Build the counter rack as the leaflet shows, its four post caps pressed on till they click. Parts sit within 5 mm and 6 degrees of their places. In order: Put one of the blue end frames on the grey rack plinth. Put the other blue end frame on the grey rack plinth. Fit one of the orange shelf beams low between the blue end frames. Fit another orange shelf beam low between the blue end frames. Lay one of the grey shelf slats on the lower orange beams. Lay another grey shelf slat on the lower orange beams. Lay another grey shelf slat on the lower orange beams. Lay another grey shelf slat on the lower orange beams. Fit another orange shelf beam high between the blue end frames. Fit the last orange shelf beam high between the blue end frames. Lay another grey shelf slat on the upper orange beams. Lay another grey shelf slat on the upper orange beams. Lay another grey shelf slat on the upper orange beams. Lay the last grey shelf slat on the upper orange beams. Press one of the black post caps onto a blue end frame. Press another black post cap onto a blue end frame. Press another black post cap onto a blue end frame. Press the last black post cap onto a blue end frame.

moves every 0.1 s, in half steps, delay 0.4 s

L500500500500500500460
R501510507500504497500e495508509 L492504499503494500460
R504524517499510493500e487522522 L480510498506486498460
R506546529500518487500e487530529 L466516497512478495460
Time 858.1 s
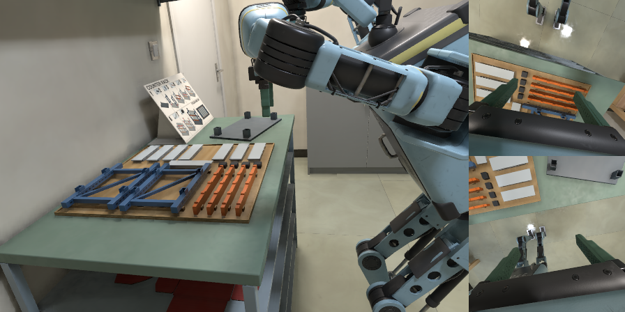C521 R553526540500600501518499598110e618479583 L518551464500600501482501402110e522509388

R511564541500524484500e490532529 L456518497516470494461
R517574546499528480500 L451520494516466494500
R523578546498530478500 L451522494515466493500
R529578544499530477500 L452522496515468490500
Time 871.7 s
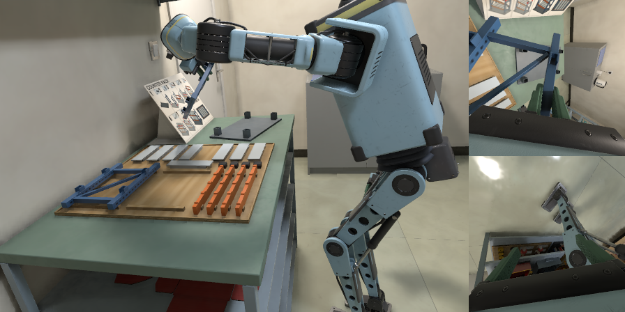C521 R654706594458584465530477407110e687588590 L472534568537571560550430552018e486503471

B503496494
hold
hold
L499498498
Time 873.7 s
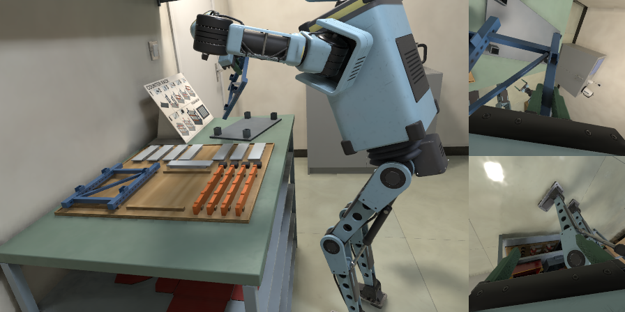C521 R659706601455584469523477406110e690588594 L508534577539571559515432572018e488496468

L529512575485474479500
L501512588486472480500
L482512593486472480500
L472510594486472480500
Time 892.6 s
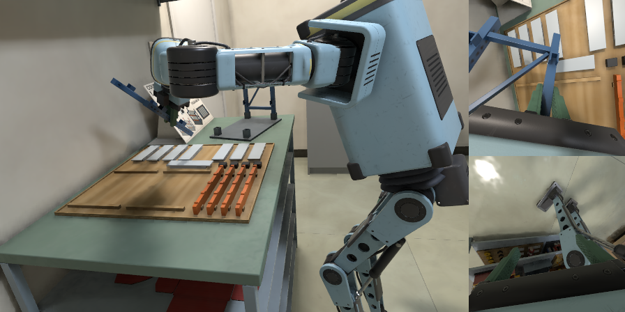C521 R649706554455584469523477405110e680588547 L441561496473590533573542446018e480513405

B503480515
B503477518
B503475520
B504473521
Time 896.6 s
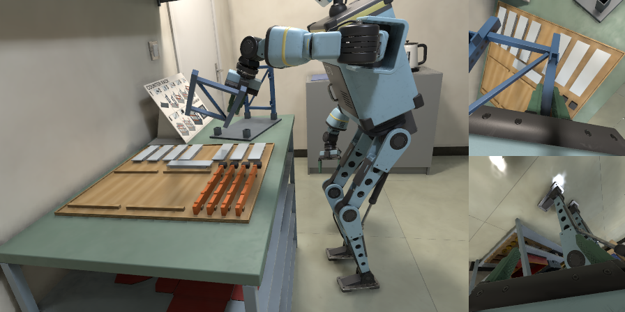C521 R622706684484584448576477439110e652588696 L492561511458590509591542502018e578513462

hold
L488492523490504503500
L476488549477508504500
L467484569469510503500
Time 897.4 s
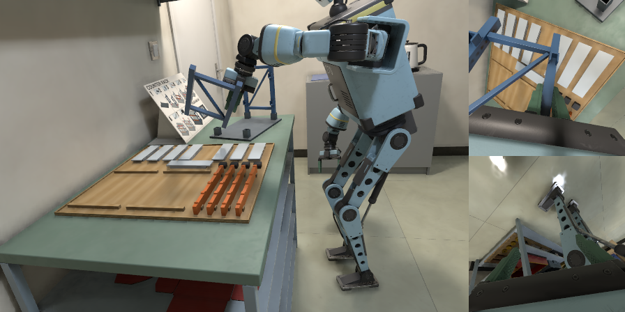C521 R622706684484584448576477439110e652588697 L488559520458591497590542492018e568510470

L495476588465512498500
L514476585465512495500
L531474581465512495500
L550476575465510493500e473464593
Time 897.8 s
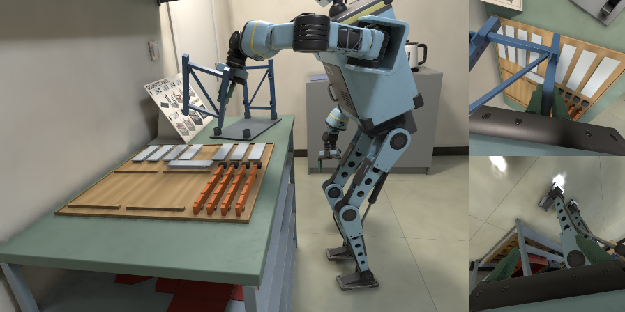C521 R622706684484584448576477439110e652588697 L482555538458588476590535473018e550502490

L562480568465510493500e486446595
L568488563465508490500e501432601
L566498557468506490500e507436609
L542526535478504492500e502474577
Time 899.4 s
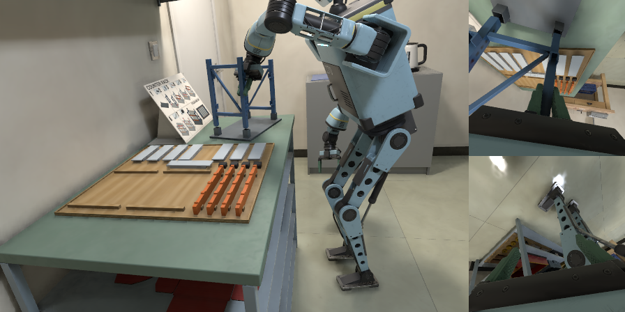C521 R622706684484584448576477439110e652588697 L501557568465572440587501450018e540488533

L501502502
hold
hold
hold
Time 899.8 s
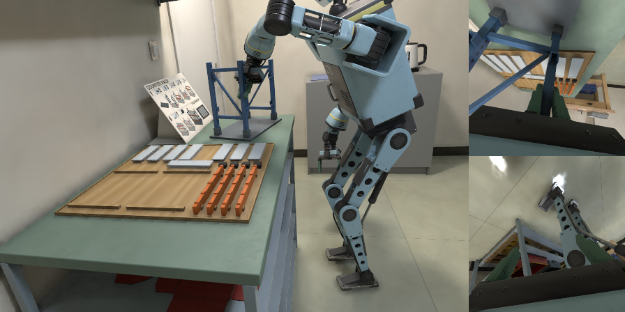C521 R622706684484584448576477439110e652588697 L501560568465572440586500450018e539489534

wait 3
L501510502
L501522502
L501530502
L501526502
L501516502
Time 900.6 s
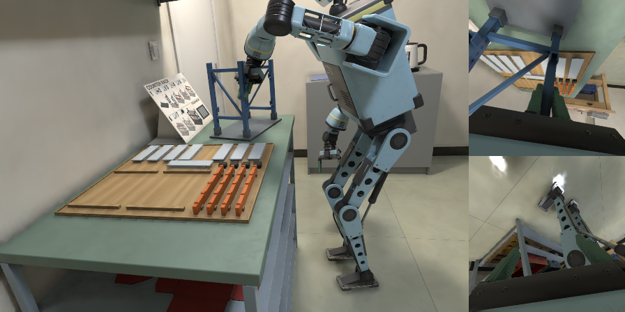C521 R622706684484584448576477439110e652588697 L501561568465572440587501450018e539490534

hold
hold
L501500502502500499516
hold
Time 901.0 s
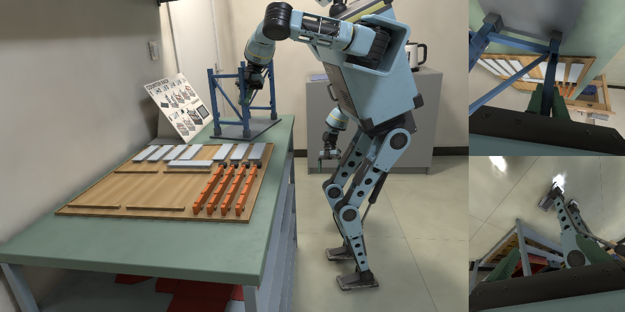C521 R622706684484584448576477439110e652588697 L502566568465572440586500450018e538492534

hold
hold
hold
hold
hold
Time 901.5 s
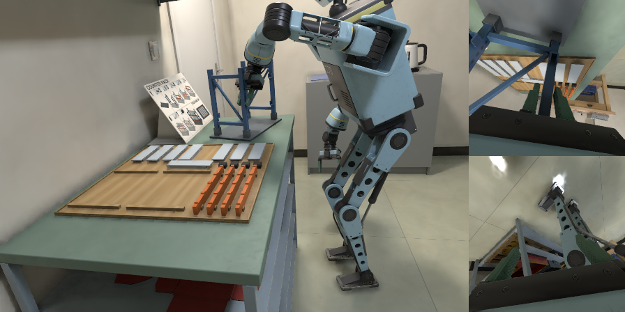C521 R622706684484584448576477439110e652588697 L502567568465572440586500450034e537493535

hold
L499500498
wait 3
L510482515
L520464530
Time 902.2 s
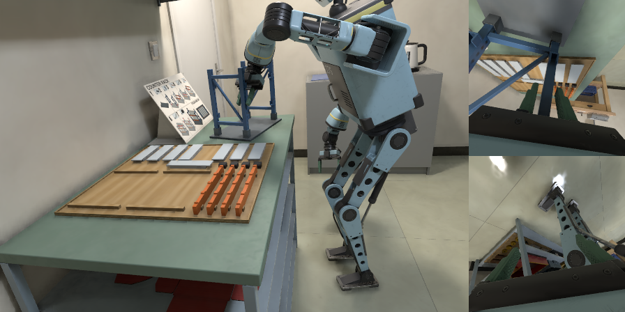C521 R622706684484584448576477439110e652588697 L501567568465572440586500450034e537493534

L524454538498500501500
L527456535498500501492e514466530
L539466512503498500500e515464506
L554478484507496496500e521454475
L563492450512496495500e526450447
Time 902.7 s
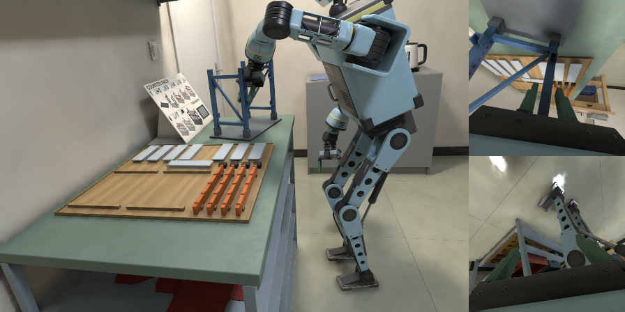C521 R622706684484584448576477439110e652588697 L504562572465572440586500450034e539490538

L563506426515496496500e523468418
L556512411516494494500e522486395
L544516406516494494500e525502383
L527520402515494493500e527524373
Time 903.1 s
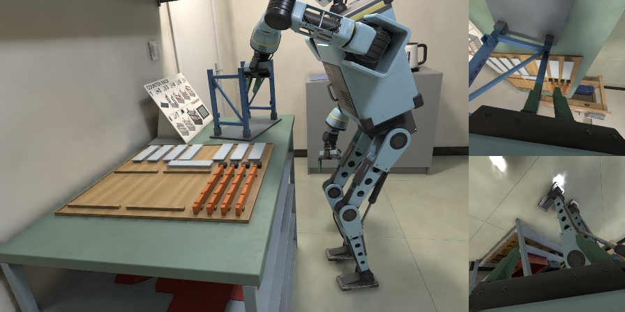C521 R622706684484584448576477439110e652588697 L514555573466575443587502451026e543480534

L512522399515494493500
L499522399516494494500
L488524401516494494500
L479526403513494494500
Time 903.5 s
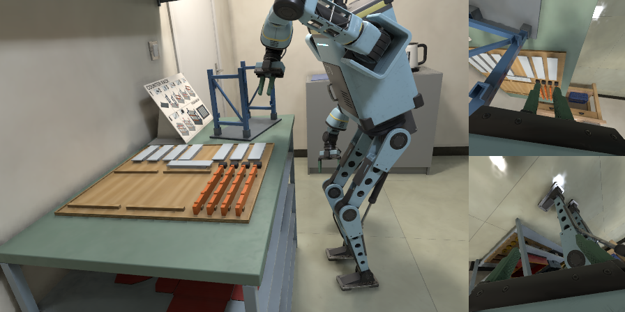C521 R622706684483584448576477439110e652588697 L525558554470582451589504454026e549480508

L473526405513494494500
L470526405516494494500
L470526405516494494500e565566425
L472526404513494494500
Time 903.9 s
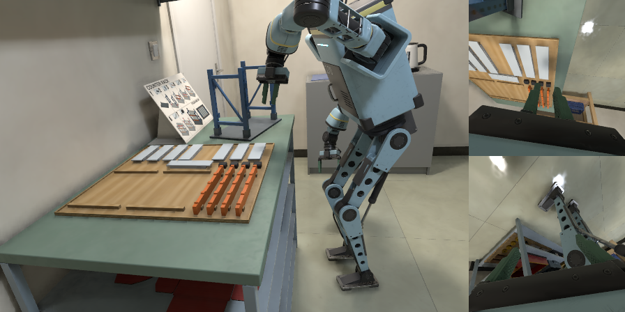C521 R622706684484584448576477439110e652588697 L525562534476588459591506458026e557487488

L472526404513494494500
L470526405513494494500
L469526406513494494500
L469524406515494496500
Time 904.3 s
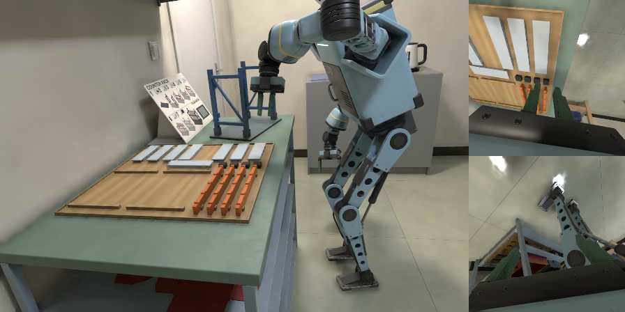C521 R622706684484584448576477439110e652588697 L518569510483594470593506464026e575502467

L471524407516494494500
L470524405513494494500e505508496
L469526406513494494500e494506502
L469524406513494494500e482510507
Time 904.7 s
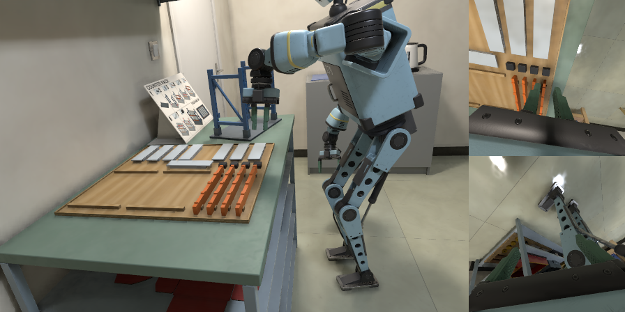C521 R622706684484584448576477439110e652588697 L512575489488597479595505469026e583508461

L471524407512494493500e469510513
L471522412512496493500e457510520
L472524417510496494500e451516525
L479532437507496496500
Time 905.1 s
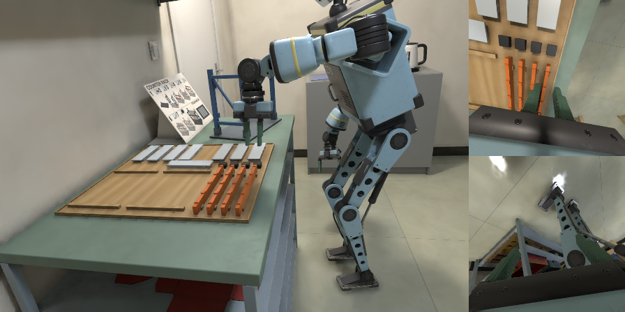C521 R622706684484584448576477439110e652588697 L506581468494599490596503474026e582511461

L488546463504498499500
L494534484
L498516494500500500500
hold
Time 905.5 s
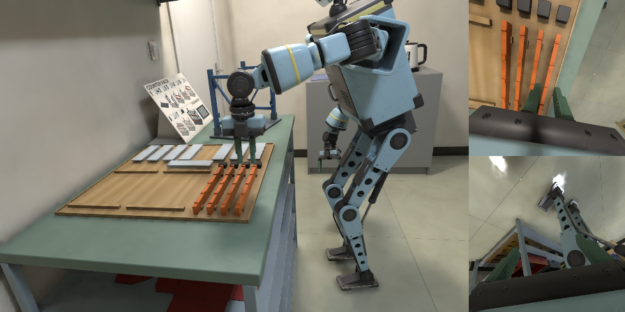C521 R622706684484584448576477439110e652588697 L500586449500600499597500477026e572514466

hold
L507510499
L512520498500498500500
L509526498
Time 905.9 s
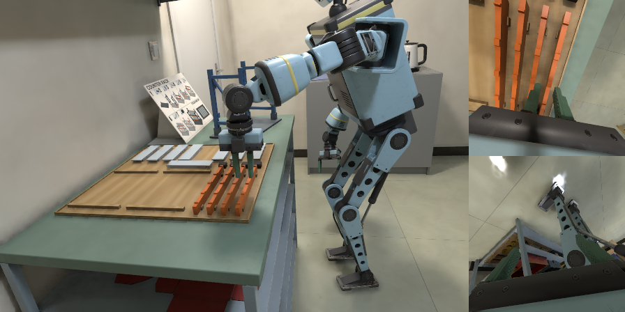C521 R622706684484584448576477439110e652588697 L499592446500600500597500478026e570517468

L501526502
L498528501
L500528500
L500524500
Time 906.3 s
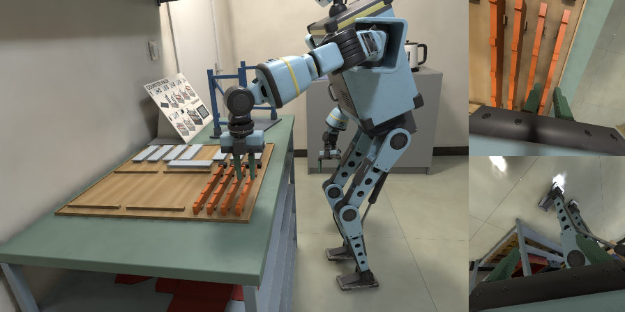C521 R622706684484584448576477439110e652588697 L500594446500600500598500478026e571518467

L500518500
L500510500
hold
hold
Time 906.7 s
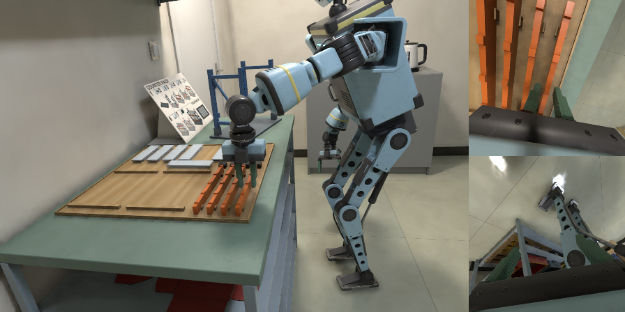C521 R622706684484584448576477439110e652588697 L500600446500600500598500478026e570520468

L500500500500500500474
hold
hold
hold
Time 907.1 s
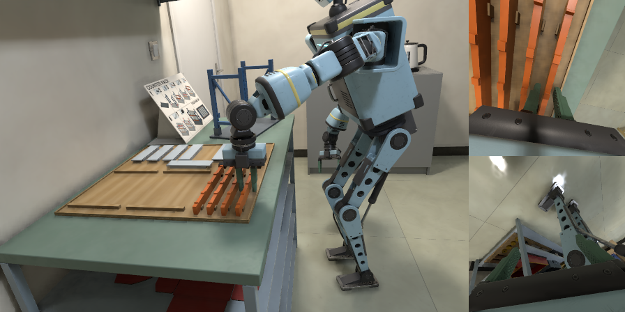C521 R622706684484584448576477439110e652588697 L501603446500600500598500479026e569522468

hold
hold
L500474500
L501448502
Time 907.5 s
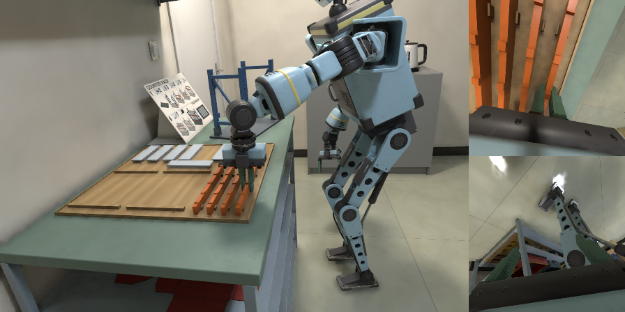C521 R622706684484584448576477439110e652588697 L500603446500600500598500478010e569522468

L507434515500502500500
L514436533501504502500
L523442559503506503500e546466474
L534448581504510502500
L537448591504512502500
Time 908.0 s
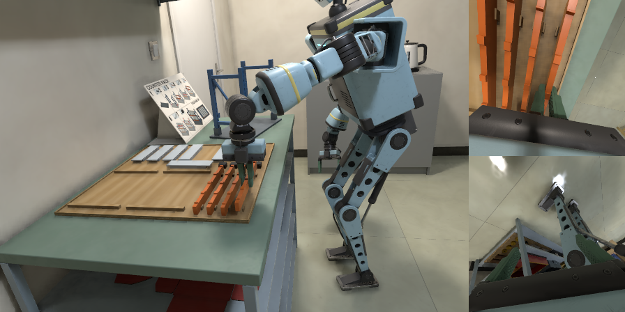C521 R622706684484584448576477439110e652588697 L501597446500600500598500479010e571519467

L537448591504510502500
L537450591505510503500
L537450591507512502500
L539450593506512501500
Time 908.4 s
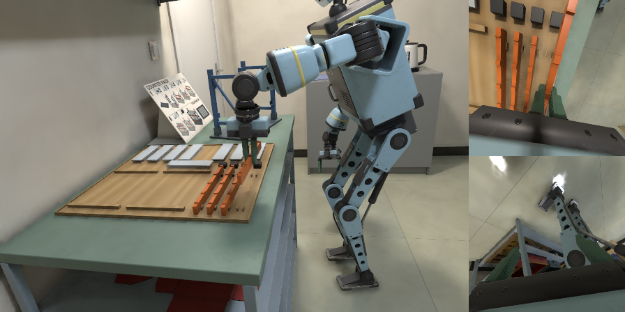C521 R622706684483584448576477439110e652588697 L505585458498600501596502474010e581513462

L537448594504512502500e512488495
L537448594505512503500e507486499
L534448594505510503500e501484504
L530450595504510502500e490478506
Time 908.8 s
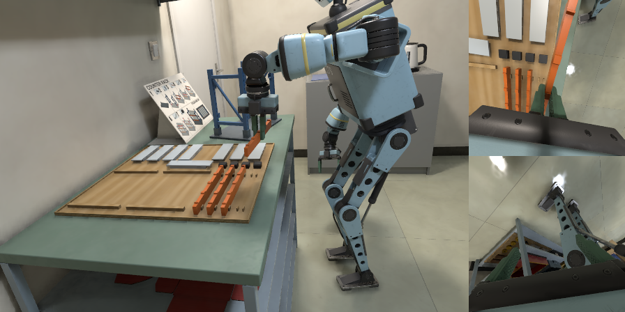C521 R622706684483584448576477439110e652588697 L514572481496600505593506465010e590511458

L527448598504512502500e479470512
L520448598504512505500
L512450599504512505500
L505448600505512503500
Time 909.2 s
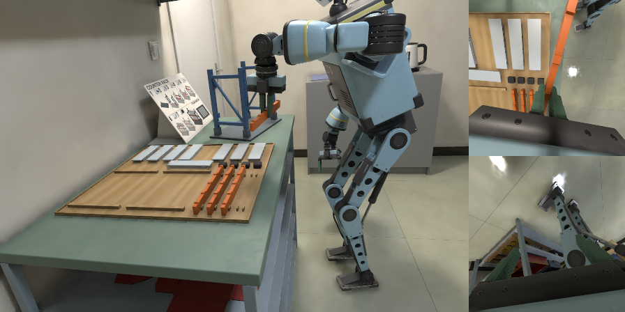C521 R622706684484584448576477439110e652588697 L521561501493599508590510458010e591507458

L501450601505510503500
L495452600504510505500e446446548
L490452600504512505500e446446553
L481450599504512505500e445450559
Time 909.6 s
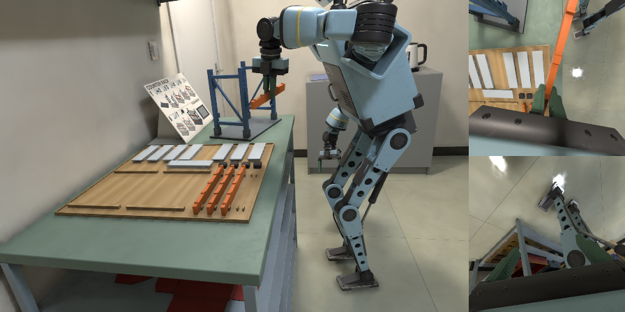C521 R622706684484584448576477439110e652588697 L525551520491599511586513451010e585502461

L476452599504510505500e446452566
L476452599502510506500e447456573
L476454599502512506500e452460574
L474454597504512505500e458464574
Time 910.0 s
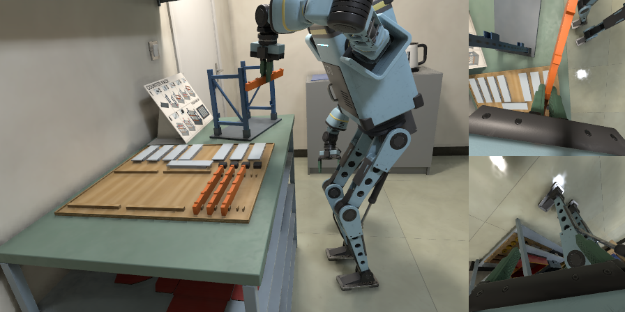C521 R622706684484584448576477439110e652588697 L523539544489598515581518443010e570488475

L473452598504510505500e460468580
L473454598502510506500e464472582
L474456600504510507500e468476584
L474458600504510507500e474478587
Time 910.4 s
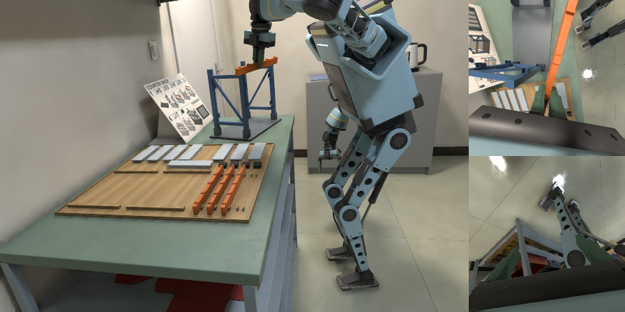C521 R622706684484584448576477439110e651588697 L518528566487598517575521437010e560479491

L474468600502512506500e475484591
L474488600502512506500e475496589
L475512594504510507500e477506579
L482546559501508504500
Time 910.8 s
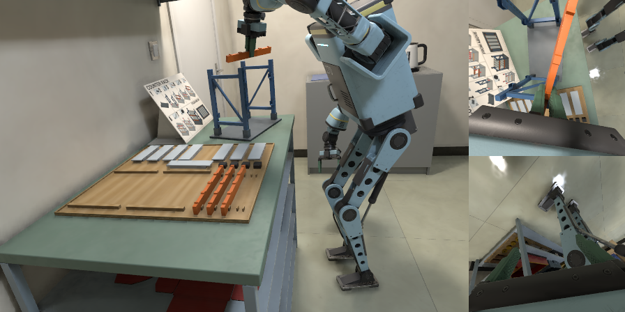C521 R622706684484584448576477439110e652588697 L512519585484597520570525433010e554475505

L491568523498506501500
L497574503495504497500
L499572498491502492500
L498568501488500492500
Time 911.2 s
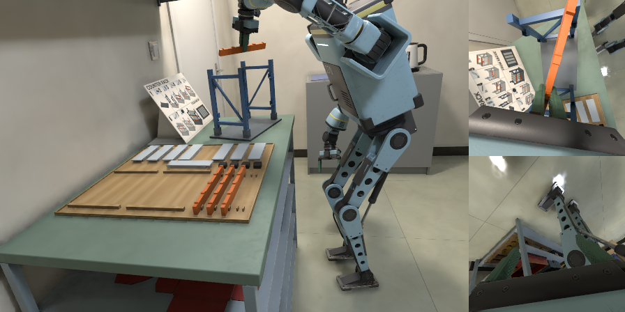C521 R622706684484584448576477439110e652588697 L506517606482596523563529428010e548473525

L498566501487500490500
L500566500487500490500e486524530
L500568500488500492500e487524529
L500566500489500491500e486528527
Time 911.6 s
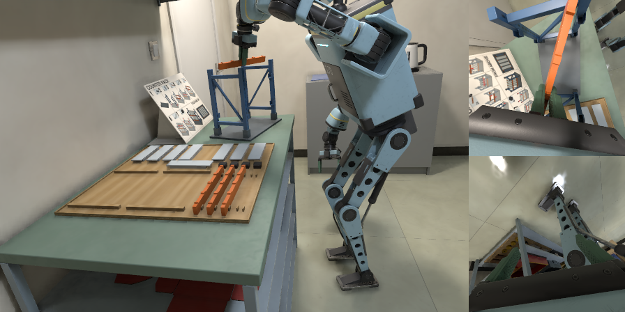C521 R622706684484584448576477439110e652588697 L505534610486597519561523424010e543481530

L498566501488500489500
L493562504488498492500
L491564505489494493500
L488550510495488497500
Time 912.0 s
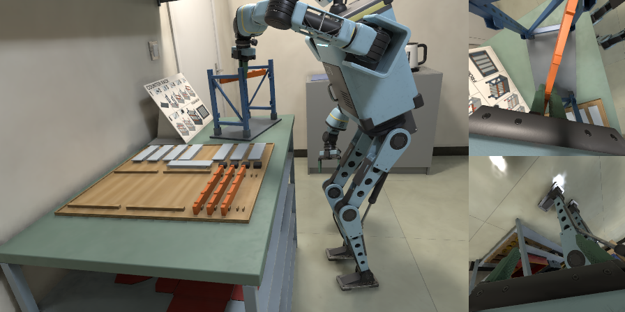C521 R622706684484584448576477439110e652588697 L505547610492599510562513423010e540485535

L482540513499482498500
L477534516500478500500
L476534518500476500500
L477530516500478500500
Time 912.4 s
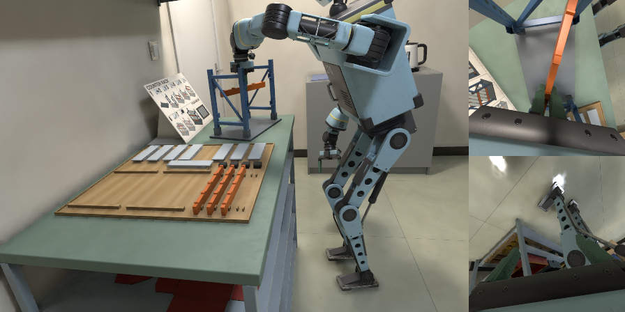C521 R622706684484584448576477439110e651588697 L504561610499600501564501423010e537493542

L480524514501482502500
L489514509501490502500
hold
hold
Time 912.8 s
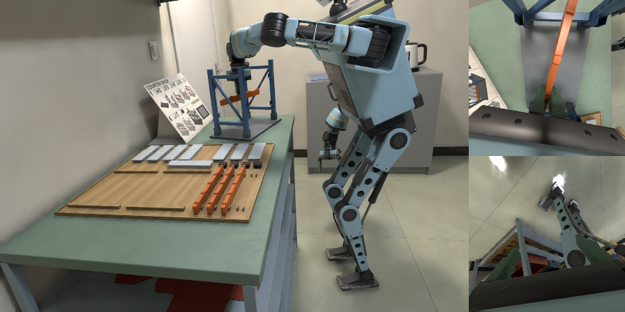C521 R622706684484584448576477439110e651588697 L499570614501600500576500434010e536500549

hold
L488500505500498500500
L479502510500496500500
L477502514
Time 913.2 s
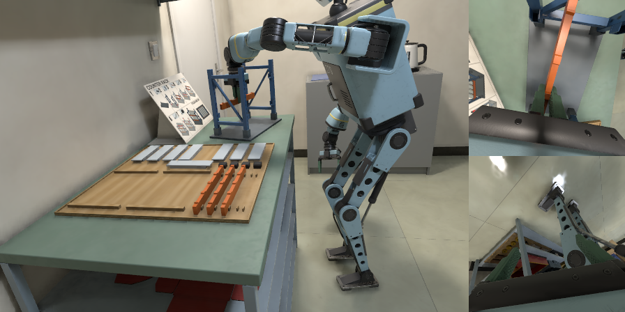C521 R622706684484584448576477439110e651588697 L496574616500600501581500441010e536503552

L479500512500496500500
L485500504
L489500499
L486498502498492501500
